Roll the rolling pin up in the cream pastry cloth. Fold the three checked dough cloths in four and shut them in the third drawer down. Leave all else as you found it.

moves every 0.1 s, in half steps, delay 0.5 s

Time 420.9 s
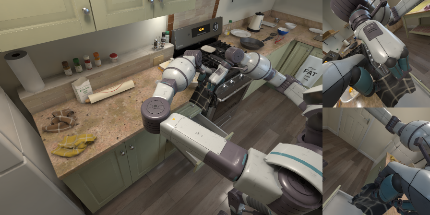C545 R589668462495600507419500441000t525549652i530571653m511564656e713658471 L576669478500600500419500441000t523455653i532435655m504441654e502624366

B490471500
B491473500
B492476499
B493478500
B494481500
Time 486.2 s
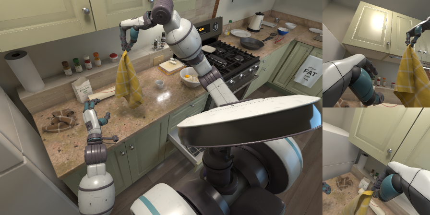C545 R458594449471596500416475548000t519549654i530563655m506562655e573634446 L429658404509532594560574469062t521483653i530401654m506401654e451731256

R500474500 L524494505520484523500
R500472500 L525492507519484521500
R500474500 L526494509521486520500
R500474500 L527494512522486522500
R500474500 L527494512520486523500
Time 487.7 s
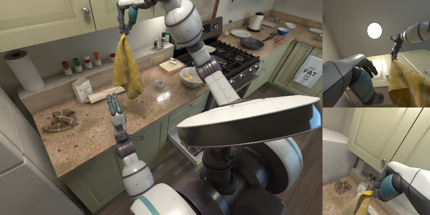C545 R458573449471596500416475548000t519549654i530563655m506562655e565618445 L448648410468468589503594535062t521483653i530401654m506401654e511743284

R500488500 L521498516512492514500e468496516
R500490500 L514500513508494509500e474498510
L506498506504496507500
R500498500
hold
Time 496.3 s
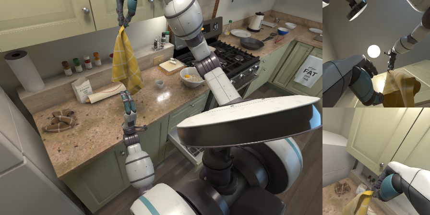C545 R458566449471596500416475548000t519549654i530563655m506562655e563613444 L458646417466443574475582552062t521483653i530401654m506401654e503741293

L502482529e459490521
L498482529e456490520
L497482527e455488518
L493480525e455486518
L493480525e456486520
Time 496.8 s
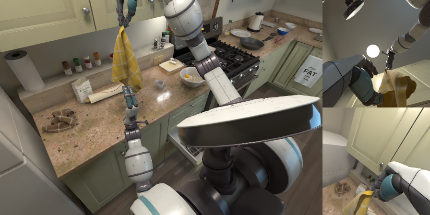C545 R458566449471596500416475548000t519549654i530563655m506562655e563613444 L459642424466442574475582552062t521483653i530401654m506401654e495739298

L490480524e466486521
L490480524e467484523
L490478524e464482522
L490478524e470484524
L489478522e482486524
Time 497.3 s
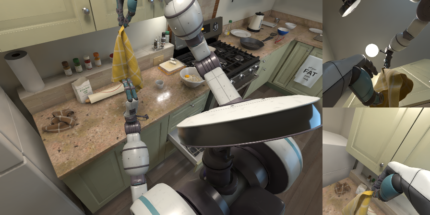C545 R458566449471596500416475548000t519549654i530563655m506562655e563613444 L458638430466442574476582552062t521483653i530401654m506401654e486737302

L489482520
L490484515
L493490511
L496494505
hold
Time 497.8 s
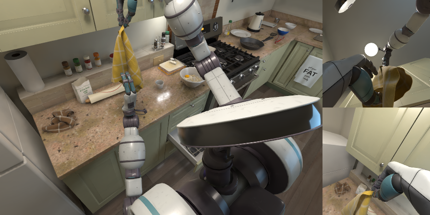C545 R458566449471596500416475548000t519549654i530563655m506562655e563613444 L455632437466443574476582552062t521483653i530401654m506401654e476732309

hold
hold
hold
hold
hold
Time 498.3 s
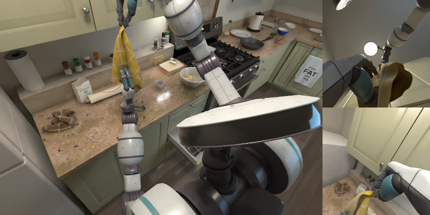C545 R458566449471596500416475548000t519549654i530563655m506562655e563613444 L454629439466443574476582552062t521483653i530401654m506401654e475730312

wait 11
Lt500497500
Lt500494500i500504500m500504500
Lt500494500i500505500m500505500
Lt500495500m500505500
Lt500496500i500504500m500505500
Li500504500m500505500
Lt500497500i500504500m500505500
Lt500497500i500504500m500505500
Lt500497500i500504500m500505500
Lt500496500i500504500m500505500
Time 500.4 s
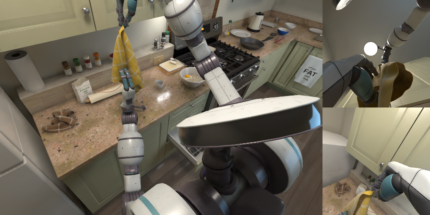C545 R458566449471596500416475548000t519549654i530563655m506562655e563613444 L454629439466443574476582552051t521477653i530405654m506406654e475730312

Lt500496500i500504500m500505500
Lt500496500i500504500m500505500
Lt500496500i500504500m500505500
Lt500496500i500504500m500505500
Lt500496500i500504500m500505500
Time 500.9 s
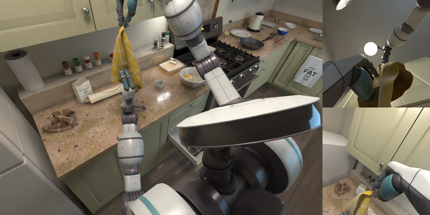C545 R458566449471596500416475548000t519549654i530563655m506562655e563613444 L454629439466443574476582552040t522473653i530411654m506414654e475730312

Lt500496500i500504500m500505500
Lt500496500i500504500m500505500
Lt499496500i500504500m500505500
Lt499496500i500504500m500505500
Lt500495500i500504500m500505500
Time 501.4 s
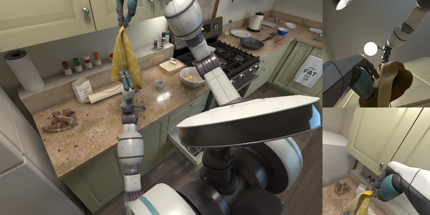C545 R458566449471596500416475548000t519549654i530563655m506562655e563613444 L454629439466443574476582552026t522466653i530418654m506422654e475730312

Lt500495500i500504500m500505500
Lt500495500i500504500m500505500
Lt500495500i500504500m500505500
Lt500495500i500504500m500505500
Lt500495500i500504500m500505500
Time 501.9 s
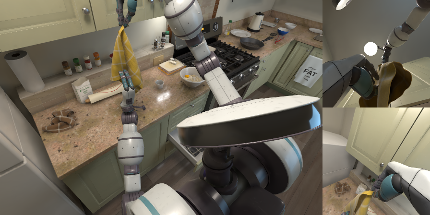C545 R458566449471596500416475548000t519549654i530563655m506562655e563613444 L454629439466443574476582552013t521461653i530424654m506430654e475730312

Lt500495500i500504500
Lt500495500i500504500
Rm501487493 Lt500495500i500505500
Lt500493499i500505500
Li500506499
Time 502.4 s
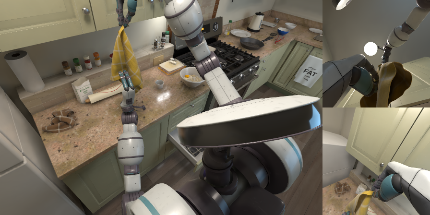C545 R458566449471596500416475548000t519549654i530563655m506562655e563613444 L454629439466443574476582552000t522454653i530429654m506437655e475730312

Lt500494498i500504499m500503499
Lt501481493i499513495m501507497
Lt503468487i499521491m501511494
Lt504462482i498525488m501513493
hold
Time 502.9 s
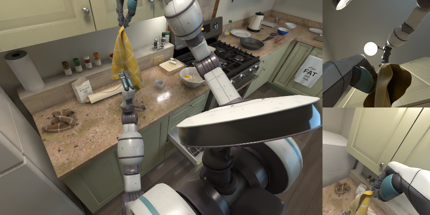C545 R458566449471596500416475548000t519549654i530563655m506562655e563613444 L454629439466443574476582552000t522451654i530433656m506438655e475730312

Li494522489
Lm504511494
hold
Lm503512493
hold
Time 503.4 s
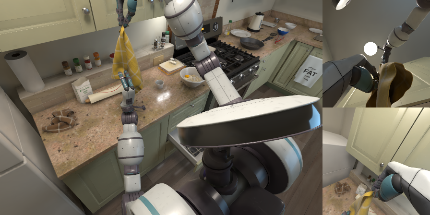C545 R458566449471596500416475548000t519549654i530562655m506562655e563613444 L454629439466443574476582552000t521447653i533435655m503440654e475730312

hold
Li497525488
hold
hold
hold
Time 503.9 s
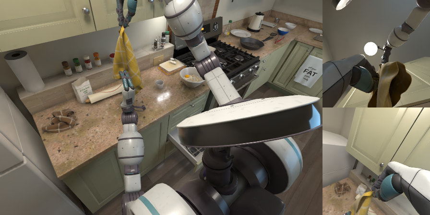C545 R458566449471596500416475548000t519549654i530562655m506562655e563613444 L454629439466443574476582552000t523447653i531433655m506439655e475730312

hold
hold
hold
hold
hold
